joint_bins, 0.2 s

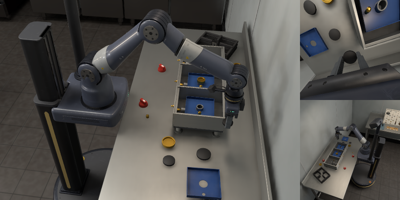R joints 12 52 57 0 71 -10, 627 -118 159, 0 0 -100, 3 100 0, 41. Torso joints 580. Base. Camera 461 -1056 1095, -11 73 -67, 99 15 0

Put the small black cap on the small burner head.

112 113 149 127 121 128 3 128 128 128 128
